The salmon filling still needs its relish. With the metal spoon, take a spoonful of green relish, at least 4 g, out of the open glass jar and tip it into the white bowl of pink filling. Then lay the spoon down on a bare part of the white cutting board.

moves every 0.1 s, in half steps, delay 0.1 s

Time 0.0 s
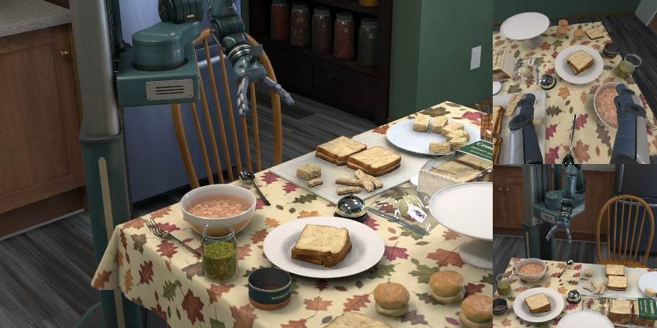C524 R503662694538562431414496449106t500437622i510562623m490562623e468576755

R500500498
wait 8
Rt500501500i500499500m500499500
R498506500504500500500t500509500i500491500m500491500
R498514502510500503500t500512500i500488500m500488500
R496528504515502508500t500511500i500489500m500489500
R495540508523504510500t500509499i500490499m500490499
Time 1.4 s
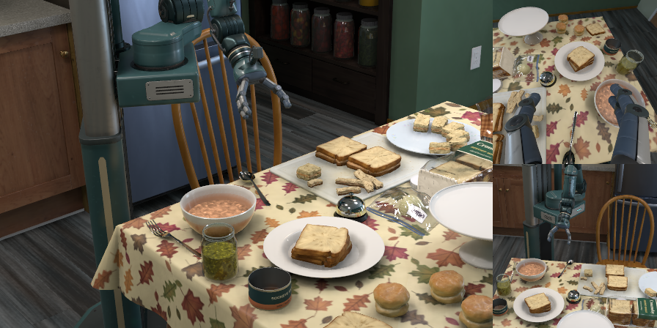C524 R503664695537566434414497449092t500446623i510553624m490553624e468576755

R495550510529504511500t500507499i500490497m500490497
R495554510531504511500t500506500i500489494m500489494
R495556510533504513500t500506498i500487488m500487488
R495554510533506513500t500507495i500488488m500488488
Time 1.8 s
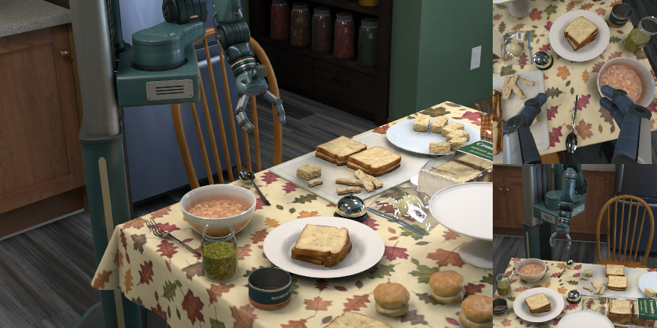C524 R501676698528581449412500452070t500454622i510539620m490539620e471578750

R495554508531506513500t500507493i500489491m500489491
R495556508531506513500t500508490i500490496m500490496
R495558508533506515500t500511490i500490499m500490499
R497558506533506515500t500509493i500495500m500495500
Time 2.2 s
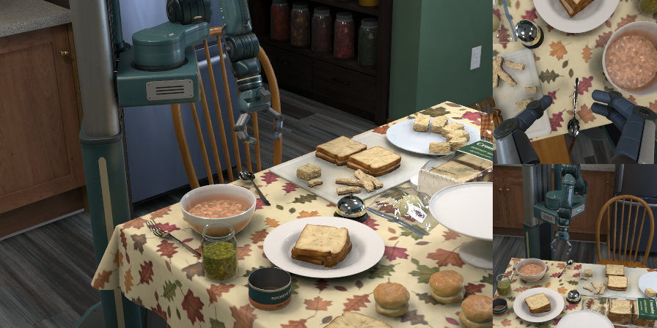C524 R500688700517594469410502456047t500464614i510526609m490526609e477584743

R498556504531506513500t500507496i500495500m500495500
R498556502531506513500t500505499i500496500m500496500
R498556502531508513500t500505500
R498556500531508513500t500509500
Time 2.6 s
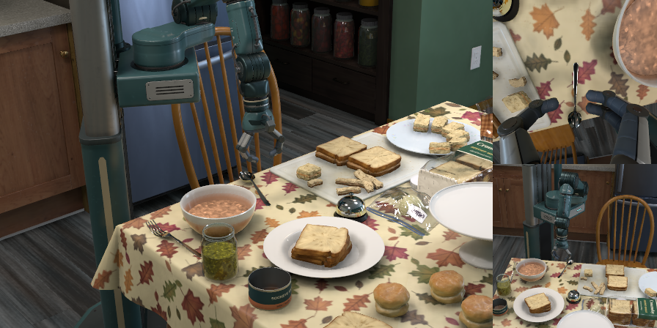C524 R500701702505600492408502461032t500473608i510519609m490519609e483593733

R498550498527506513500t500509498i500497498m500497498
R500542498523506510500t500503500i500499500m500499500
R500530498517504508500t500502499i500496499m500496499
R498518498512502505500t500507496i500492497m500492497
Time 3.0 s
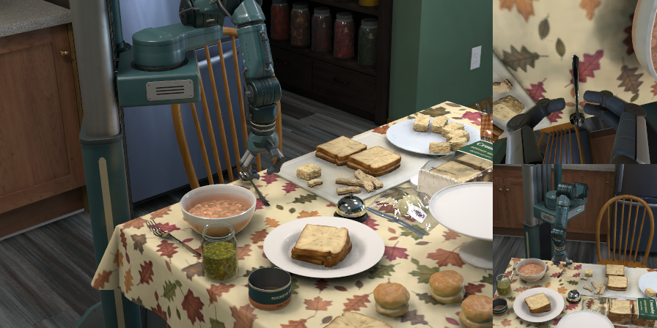C524 R500712702496599511406500466022t500481608i510517609m490517609e489604722

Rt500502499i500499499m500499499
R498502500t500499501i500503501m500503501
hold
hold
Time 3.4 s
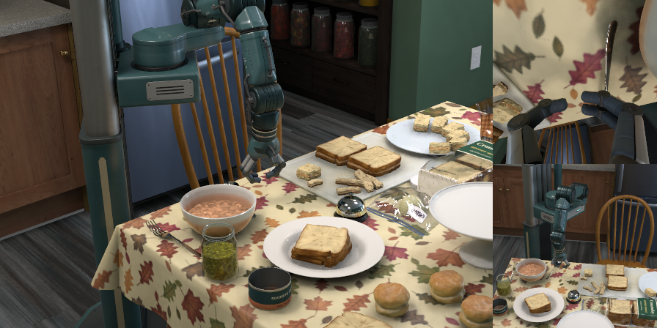C524 R500713702494599515406500467018t500483607i510515608m490515608e490607719

R488502499t500499501
R476504501496500498500
R458510502492500497500
R441516504492502497500
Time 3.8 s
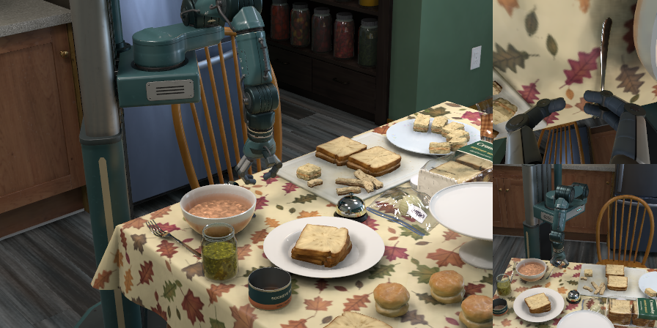C524 R496714702496599513406500467022t500481608i510517609m490517609e489607719

R439522504492500497500
R447526503492500497500
R468528503e476520500
R486526501498500500500e490524499
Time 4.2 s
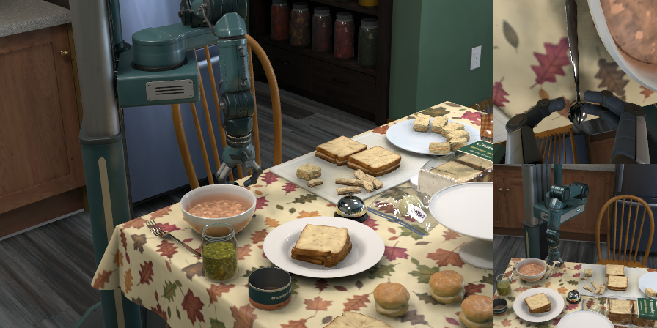C524 R484719703498600507406500467022t500481608i510517609m490517609e481608717

R496522500
R500518498
hold
hold
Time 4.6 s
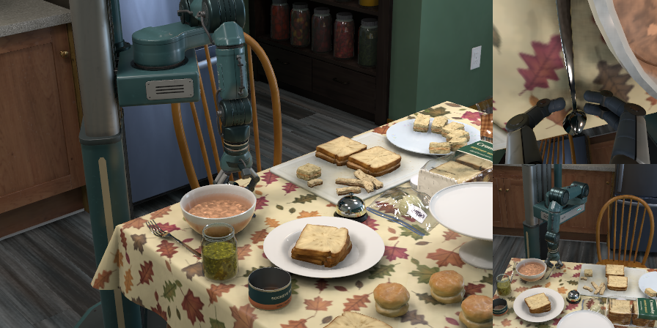C524 R484724703498600507406500467022t500481608i510517609m490517609e480613716

R500500500
hold
Rt500505500i500496500m500496500
Rt500506500i500495500m500495500
hold
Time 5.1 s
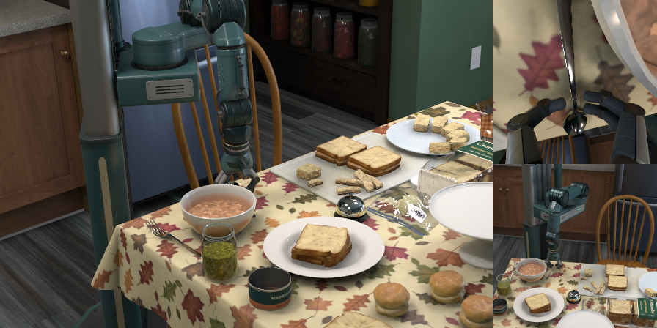C524 R484724703498600507406500467018t500483608i510516609m490516609e480613716

Rt500504500i500495500m500495500
Ri500495500m500495500
Rt500503500i500495500m500495500
Rt500503500i500495500m500495500
